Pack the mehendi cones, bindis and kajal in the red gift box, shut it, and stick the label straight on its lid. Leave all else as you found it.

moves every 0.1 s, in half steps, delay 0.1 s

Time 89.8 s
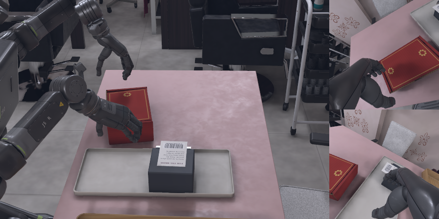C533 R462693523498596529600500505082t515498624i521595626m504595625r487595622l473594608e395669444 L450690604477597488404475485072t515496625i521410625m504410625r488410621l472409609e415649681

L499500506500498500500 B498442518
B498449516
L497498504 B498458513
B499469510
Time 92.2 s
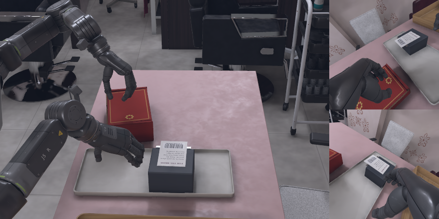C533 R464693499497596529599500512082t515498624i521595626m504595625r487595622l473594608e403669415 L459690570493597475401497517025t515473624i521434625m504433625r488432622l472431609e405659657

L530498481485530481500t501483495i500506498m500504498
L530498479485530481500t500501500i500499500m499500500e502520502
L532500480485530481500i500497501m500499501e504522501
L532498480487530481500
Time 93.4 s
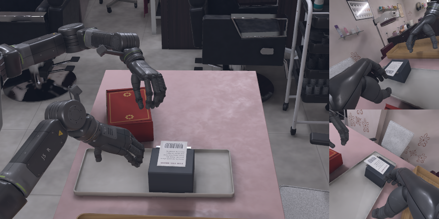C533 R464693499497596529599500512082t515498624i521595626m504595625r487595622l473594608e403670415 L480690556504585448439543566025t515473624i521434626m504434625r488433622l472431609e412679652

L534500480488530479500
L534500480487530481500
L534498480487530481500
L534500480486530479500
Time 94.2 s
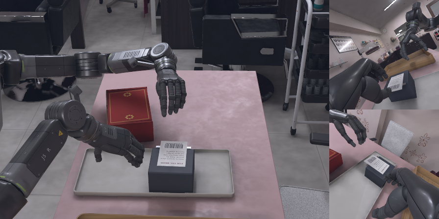C533 R464693499497596529599500512082t515498624i521595626m504595625r487595622l473594608e403670415 L495690547499572431485568571025t515473624i521434626m504434625r488433622l472431609e427693627

L525498486490522486500
L518498491494516489500
L509498494495510493500
hold
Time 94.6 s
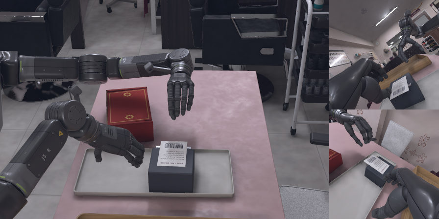C533 R464693499497596529599500512082t515498624i521595626m504595625r487595622l473594608e403669415 L501690543494567426504574567025t515473624i521434626m504434625r488433622l472431609e434687609

hold
hold
hold
hold
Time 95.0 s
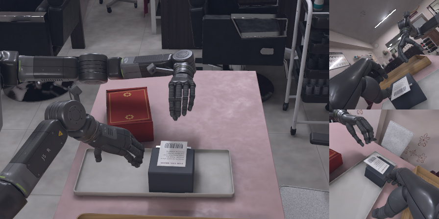C533 R464693499497596529599500512082t515498624i521595626m504595625r487595622l473594608e403669415 L501690543494567426506575566025t515473624i521434626m504434625r488433622l472431609e434685606

hold
L495498503
hold
hold
hold
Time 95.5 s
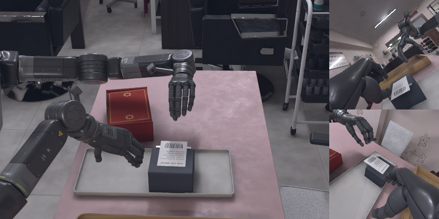C533 R464693499497596529599500512082t515498624i521595626m504595625r487595622l473594608e403670415 L501690543494567426505574567025t515473624i521434626m504434625r488433622l472431609e434685607

L496520499
L495542495
L496558491500502498500
L494556487
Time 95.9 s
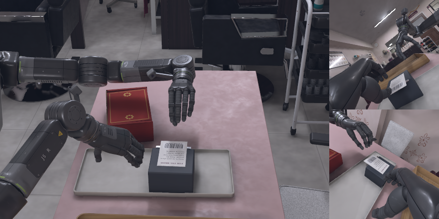C533 R464693499497596529599500512082t515498624i521595626m504595625r487595622l473594608e403670415 L501696542494567426506574566025t515473624i521434626m504434625r488433622l472431609e434688606

L494544480
L494528477
L495512473
L494504468
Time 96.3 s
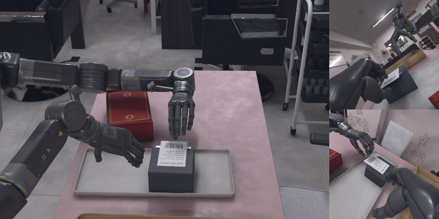C533 R464693499497596529599500512082t515498624i521595626m504595625r487595622l473594608e403670415 L501704538494567426507574567025t515473624i521434626m504434625r488433622l472431609e434692603

L494500468
L493500472e500498490
L495500483
hold
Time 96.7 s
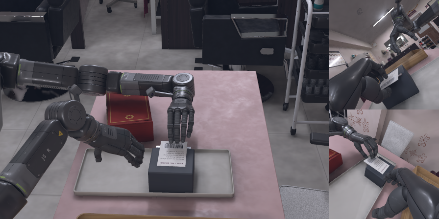C533 R464693498497596529599500512082t515498624i521595626m504595625r487595622l473594608e403669415 L500705531493567426507574567025t515473624i521434626m504434625r488433622l472431609e434692600

hold
hold
Lt500495500i500506500m500505500r500505500l500505500
hold
Li500506500m500505500r500505500l500505500
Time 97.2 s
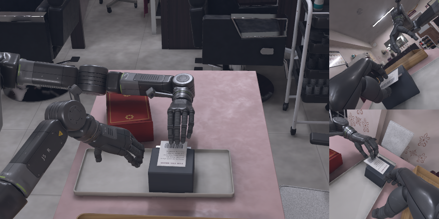C533 R464693499497596529599500512082t515498624i521595626m504595625r487595622l473594608e403669415 L500705531494567426507574567020t515471624i521437626m504436625r488435622l472433609e434692600

Lt500496500i500506500m500505500r500505500l500505500
Li500506500m500505500r500505500l500505500
Lt500496500i500506499m500505500r500505500l500505500
Lt500496500i500507499m500505500r500505500l500505500
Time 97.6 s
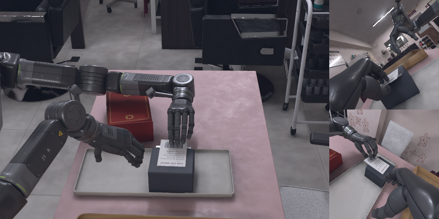C533 R464693499497596529599500512082t515498624i521595626m504595625r487595622l473594608e403669415 L500705531494567426507574567008t515466624i521444626m504442625r488442622l472440609e434692600

Lt500496500i500505500m500505500r500505500l500505500
Lt500495500i500500499m500505500r500505500l500505500
L496498501t500498500i500501499m500501500r500504500l501504500
Lt500494498i500505498m500501499r500506500l501506500
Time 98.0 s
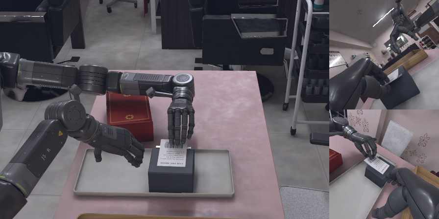C533 R464693499497596529599500512082t515498624i521595626m504595625r487595622l473594608e403669415 L500705531494567426507574566004t515465625i521446626m504446626r488448622l472446609e434692600

Lt501490496i499507498m501503497
Lr500502499
Lt501490497i499506498m500503499r500503499
Lt501492498r501503498
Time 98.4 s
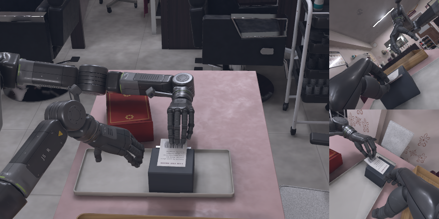C533 R464693498497596529599500512082t515498624i521595626m504595625r487595622l473594608e403669415 L500705531494567426507575566000t515462624i521448625m504447624r487450622l473451609e434692600

hold
Li500506498
Rt500503500i500498500m500497500r500498500l500496501 L496500501r500502499
R497496507498500502500t500508500i500493500m500491500r500492500l500491502 L496492499
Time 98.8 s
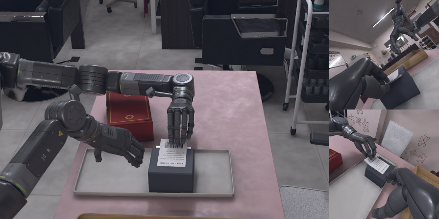C533 R464693499497596529599500512082t515498624i521595626m504595625r487595622l473593608e403669415 L500705531494567426507575566000t515463624i521448626m504447625r488450622l473451609e434692600

R497496516t500512500i500489500m500488500r500488500l500487501 L496484499
R496496520495498503500t500512500i500489500m500488501r500489500 L496478499
R496496520495498503500t500511500i500489500m500488500r500488500l499495498 L496476499500498502500
R494494519495498503500t500510500i500489500m500488500r500488500l499494499 L496474499
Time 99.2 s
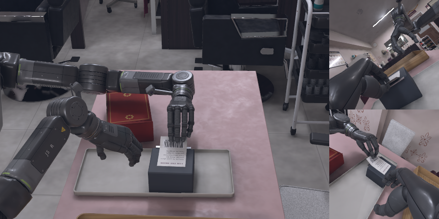C533 R464693501495596527599502513057t515511624i521583626m504582625r488583622l473579610e406669417 L500702531494567426507574567000t515461624i521449625m504448625r487451621l473451609e434691600

R496496522495498503500t500510500i500488500m500493500r500489500l499496500 L496474501
R495496526493498505500t500509500i500494500m500495500r500495500l500495500 L496472501
R496496530493498507500t500503500i500495500m500496500r500497500 L496472499
R496494534493498507500t500503500 L496464497
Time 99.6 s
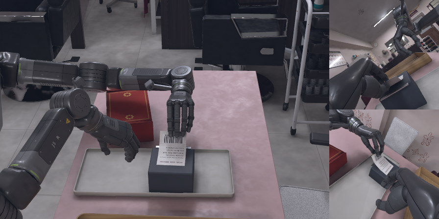C533 R463692505491597523599505514034t515522625i521572626m504572625r488571622l472573609e410667421 L500697530494567426505574567000t515461624i521449625m504448625r488452621l473451609e434690602

R496496534493498507500t500506499i500494499 L495452495
R494496531493498507500t500502500i500499500 L495440495
R494496531493498507500 L493434497
R494494531491498506500 L482436507500498500500e498482530
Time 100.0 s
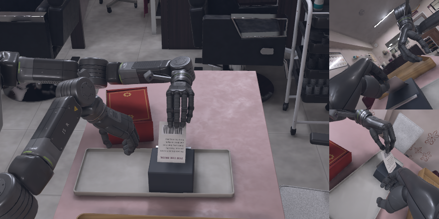C533 R462692511486597518598511515028t515526624i521568625m504569625r488570622l473572609e417664427 L500687529494567426505575566000t515461624i521449625m504448625r488452621l473451609e435687602

R496494532491498504500 L468444518500494500500e490504565
R496494532493498505500 L452464538500490500500
R494496529495498505500 L437478551498488500500
R495498528495498505500 L427492562498486500500
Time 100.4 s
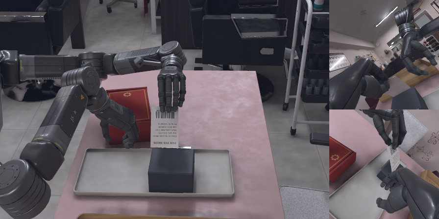C533 R462691517482598512597516516029t515525624i521569626m504569625r488570622l473572609e422661434 L493678534497567426502574567000t515461624i521449625m504448625r488452621l473451609e433687613

R495496526493498505500 L418494566498486500500
R496496524493498505500 L412496569500486500500e431524615
R496496520495498505500 L409496570500486500500e424514610
R497498516e508488520 L414496567500486500500e421508597
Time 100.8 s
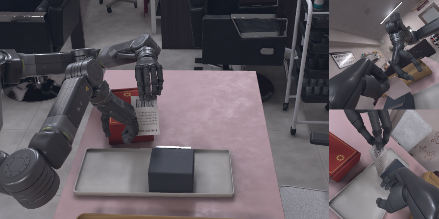C533 R461691522478597508596521516029t515525624i521569626m504569625r488570622l473572609e426660440 L477677548506567426495574567000t515461624i521449625m504448625r488452621l473451609e421695638

R497496514497498504500 L421498560500488500500e424506581
R497496514 L436496549500490500500e434500561
R498498512495500503500 L451498535500494500500e449500545
R498498510 L472496521500496500500
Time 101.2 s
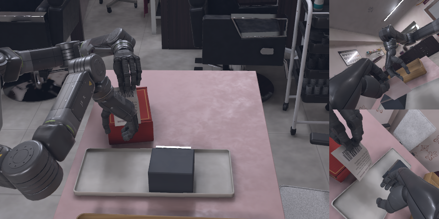C533 R461691525476597506596523517029t515525624i521569626m504569625r488570622l473572609e428658444 L463677560513567427489575566000t515461624i521449625m504448625r488452621l473451609e406695656

L486500508
L496498499
hold
hold
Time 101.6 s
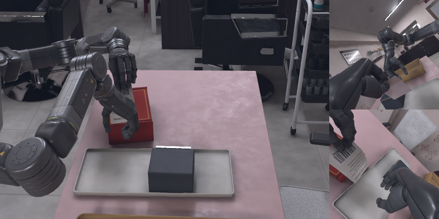C533 R461691526475597504596524516029t515525624i521569626m504569625r488570622l473572609e429657446 L461677562514567427488575566000t515461624i521449625m504448625r488452621l473451609e401695659

hold
hold
R498498498 L498496498
R497498495 L499496496
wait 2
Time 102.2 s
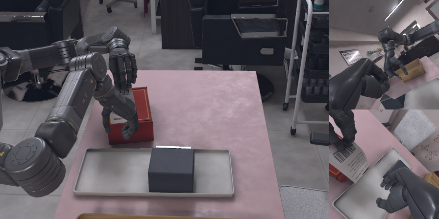C533 R461691526475597504596524516029t515525624i521569626m504569625r488570622l473572609e428657445 L461677562513567427488575566000t515461624i521449625m504448625r488452621l473451609e402695659

hold
B500501500
B500509498
B501524494
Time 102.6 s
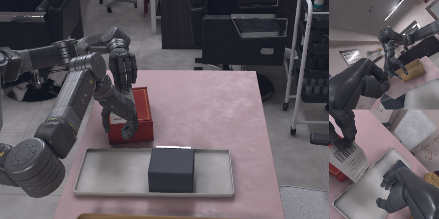C533 R461691526475597504596524516029t515525624i521569626m504569625r488570622l473572609e428657445 L461677562513567427488574566000t515461624i521449625m504448625r488452621l473451609e402695659

B502539490
B503549488
R498498512498498500500 B503553488
B503552488
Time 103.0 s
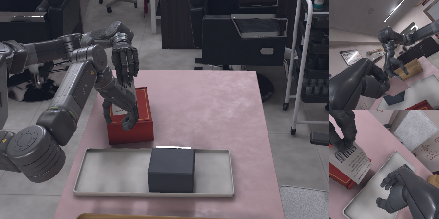C533 R460691540475597505596524514029t515525624i521569626m504569625r488570622l473572609e426657458 L462677576511567426490575566000t515461624i521449625m504448625r488452621l473451609e405695672

R500498492 B503544489
B502531492
B501517496
hold
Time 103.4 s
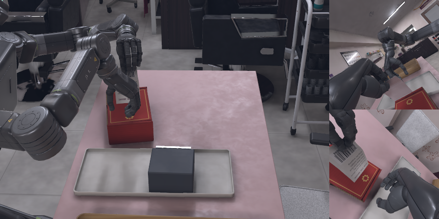C533 R461691554475597505596524511029t515525624i521569626m504569625r488570622l473572609e424657474 L463677590509566426492575566000t515461624i521449625m504448625r488452621l473451609e410695689

hold
hold
hold
hold
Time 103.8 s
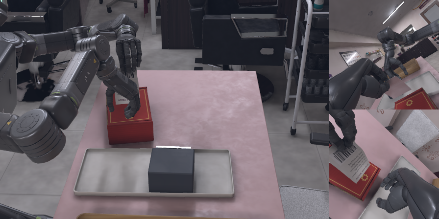C533 R461691552475597506596524511029t515525624i521569626m504569625r488570622l473572609e424657474 L463677588509567426492574566000t515461624i521449625m504448625r488452621l473451609e410695690

hold
L498498500
hold
hold
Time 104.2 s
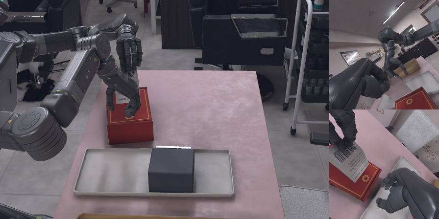C533 R461691554475597505596524512029t515525624i521569626m504569625r488570622l473572609e424657475 L463677589509567426492575566000t515461624i521449625m504448625r488452621l473451609e410695690

hold
L497516495t502494498m500503498
L498532491500498500500
L498538491
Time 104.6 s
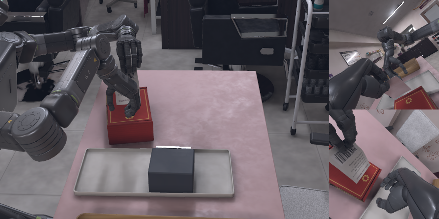C533 R461691553475597505596524512029t515525624i521569626m504569625r488570622l473572609e424657475 L463679589509567426492574566000t515461624i521449625m504449624r488452621l473451609e409696690

L499530494500498500500
L496524497m501501499
L496520501
L496518511
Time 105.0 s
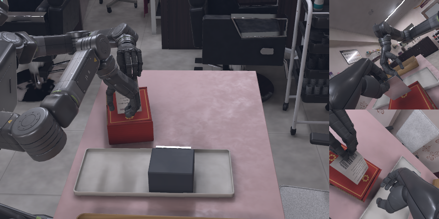C533 R461691553475597505596524511029t515525624i521569626m504569625r488570622l473572609e424657475 L463686588510567426491575566000t515461624i521449625m504448624r488452621l473451609e408699690

R498500502 L496518520
R500506520 L496520524
R500512541 L496524522
R502518555 L496524520
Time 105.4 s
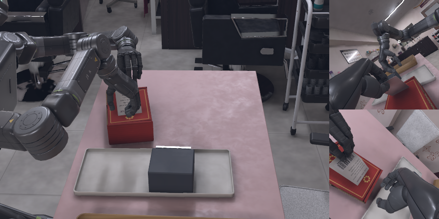C533 R461692556475597506596524512029t515525624i521569626m504569625r488570622l473572609e425657476 L463690592510567426491574566000t516460624i521449625m504448624r488452621l473451609e405702691

R503522562 L497524518e484504509
R498526563 L495526513
R495528560 L496528511
R492530551 L497528507
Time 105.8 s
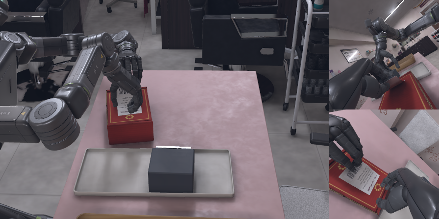C533 R462697569475597505596524512029t515525624i521569626m504569625r488570622l473572609e430658486 L462696595510567426491575566000t516460624i521449625m504448624r488452621l473451609e401703693

R492528543 L497526506
R495524528 L498516502
R496520511
R498522502e502508500 L498498498
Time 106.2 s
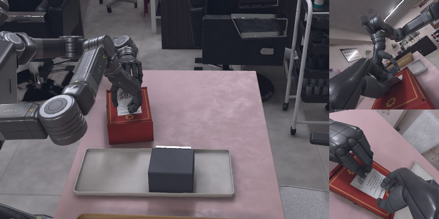C533 R461702577475597505596524511029t515525624i521569626m504569625r488570622l473572609e433660494 L462701597510567426491575566000t516460624i521449625m504448624r488452621l473451609e399706694

R496520497e500506498
R498514498
R496512497500500502500i500503500m499502500
hold
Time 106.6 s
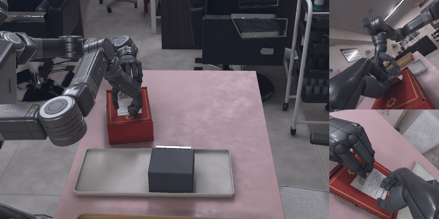C533 R461705577476597506597523511027t515525624i521566625m504567624r488570622l473572609e433661494 L462701597510567426491575566000t515460624i521449625m504448624r488452621l473451609e399706694

Ri500504501m499503501
Ri500505501m500504502
Lt501497499i500503499m500501500
Ri500506502 Lt501500500i500501500m500501500
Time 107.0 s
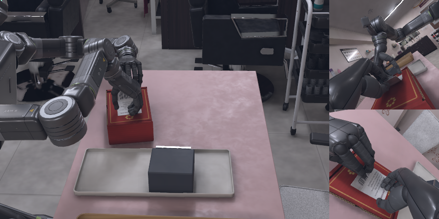C533 R461705577476597506597523511027t515525625i521567624m504567624r488570622l473572609e433661494 L462701597510567426491575566000t516460624i521449625m504448624r488452621l473451609e399706694

Ri500506502m500505503 Lt500501500i500499500m500499500r500499500l500499500
Ri500507502 Lt500502500i500498500m500498500r500498500l500498500
Lt500502500i500497500m500497500r500497500l500497500
Ri500507501m500505502 Lt500503500i500496500m500496500r500496500l500496500
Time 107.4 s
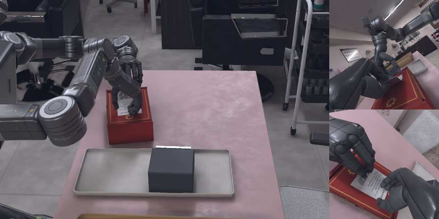C533 R461704577476597506597523511028t515525625i521567625m504568625r488570622l473572609e433661494 L462701597510567426491575566000t515462624i521448625m504447624r488451621l473450609e399706694

Ri500508501m500506502 Lt500510500i500488500m500491500r500489500l499489500
Lt500518500i500484500m500486501r500484501l500480500
Lt500524499i500482500m500482501r500482501l500482500
Ri500509502m500506503 Lt500522499i500488500l500488500
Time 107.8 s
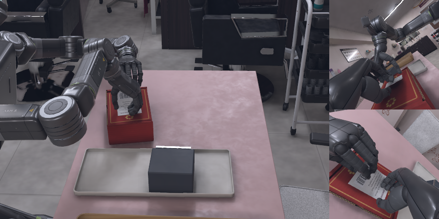C533 R461704577476597506597523511028t515525625i521568625m504568625r488570622l473572609e433661494 L462701597510567426491575566026t515475624i521434625m504435625r488437622l472434610e399706693

Rm500507503 Lt500517499r500490500l500491500
Lt500504501
L498500498502500500500
Lt500500501
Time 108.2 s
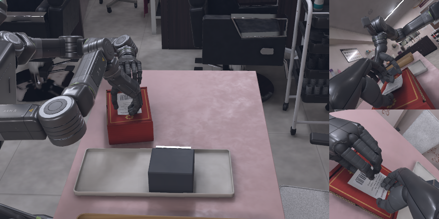C533 R461704577476597506597523511029t515525625i521569626m504569625r488570622l473572609e433661494 L462700597510567426491575566047t515487624i521425625m504425625r488425622l472423610e399706693

Lt499500501
L501500496
Rm500507503 Lt499500501
Ri501508501 L501498494t499500500
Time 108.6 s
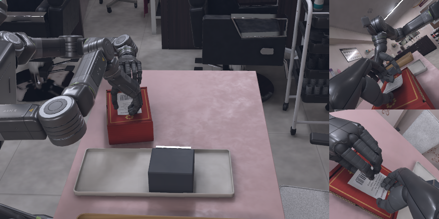C533 R461704577476597506597523511029t515525625i521569626m504569625r488570622l473572609e433661494 L462700597510567427491574567045t515485625i521425625m504425625r488424622l472422610e399705694

L499496494t499499500
L499494494
Rm500508503 L499494494t500498500
L499494494t501497500
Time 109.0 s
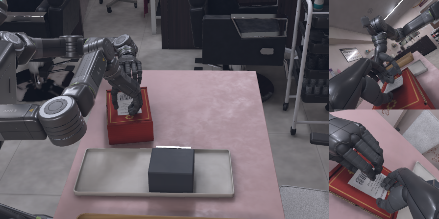C533 R461704577476597506597523511029t515525625i521569626m504569625r488570622l473572609e433661494 L462700596510567427491574566045t514484625i521425625m504425625r488424622l472422610e400705693

L499494494
L501494494
Rm500509503 L501494496
L501494496
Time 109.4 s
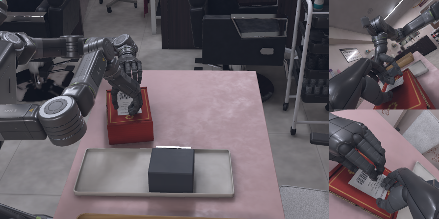C533 R461704577476597506597523511029t515525625i521569626m504569625r488570622l473572609e433661494 L462699595510567427491574566042t515482625i521425625m504425625r488424622l472422610e400705693

L497494504
L496494520
L494496531
L495496536
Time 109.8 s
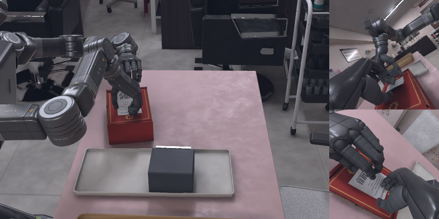C533 R461704577476597506597523511029t515525625i521569626m504569625r488570622l473572609e433661494 L462698598510567427491574566042t515482625i521425625m504425625r488424622l472422610e400705693

Rm500509503 L495498526
L500498512
L500498502
Ri500508500m500509503
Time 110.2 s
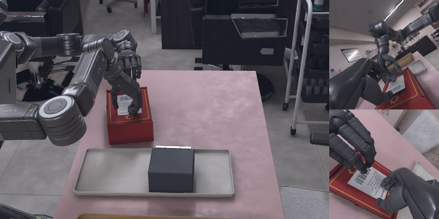C533 R461704577476597506597523511029t515525625i521569626m504569625r488570622l473572609e433661494 L462698602510567426491574566042t515482625i521425625m504425625r488424622l472422610e397704696

hold
Rm500510503
hold
Ri500505501
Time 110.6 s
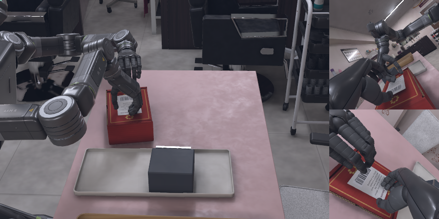C533 R461704577476597506597523511030t515525625i521572625m504569625r488570622l473572609e433661494 L461698602510567426491574566042t515482625i521425625m504425625r488424622l472422610e397704696

L501500496
Ri501504501
hold
Ri501503502
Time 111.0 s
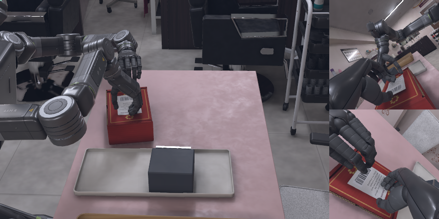C533 R461704577476597506597523511030t515525625i521571625m504569625r488570622l473572609e433661494 L462698602510567426491574566042t515482625i521425625m504425625r488424622l472422610e397704695

Rm499510503
R496510497 L498496502
R496496501i500503501m499510503 L493488513
R495482507 L487476528e482480519
R495480528i500501500m500508502 L479462545e470470527
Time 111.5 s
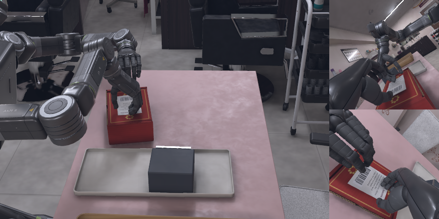C533 R461703577476597506597524511033t515525625i521573627m503573627r488570622l473572609e433661494 L461697604510567427491574566042t515482625i521425625m504425625r488424622l472422610e396704696

R492488543i500497499m500501500 L475452556e464464530
R490500541i500496499m501493498 L473448558e465474524
R492512529i500497499m500491497 L475452554e470488517
R496520511m500493498 L482462543e478494510
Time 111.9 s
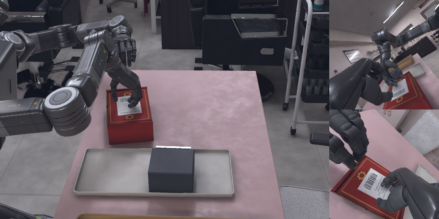C533 R460702585475597505596524511033t515525625i521570626m504574627r488570622l473572609e435659501 L457687616510567426491574566042t515482625i521425625m504425625r488424622l472422610e389698702

R498522502m500497499 L486472530e485498505
R498514498 L491484515e491504502
R496508497 Le500504500
R496494499
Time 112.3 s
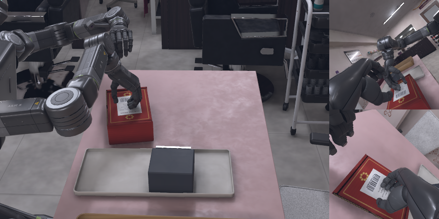C533 R460705587476597506597523511028t515525625i521568625m504568624r488570622l473572609e435660502 L454683621510567427491574566042t515482625i521425625m504425625r488424622l472422610e386697703

R495480507
R493476525m500502501
R492484543m500501500
R492500543m501500500
